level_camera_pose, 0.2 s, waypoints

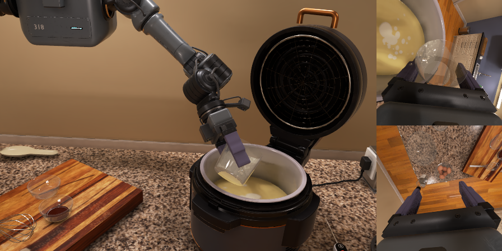R -845 153 740, 0 100 0, 100 0 -5, 94. L 123 394 626, 41 67 -62, 3 -69 -72, 87. Camera 669, 1 43 90, 100 -3 0
R289538435500600500600500495094 L531599407541567438503431428087

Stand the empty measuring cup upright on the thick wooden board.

L523594411539570441466451420083
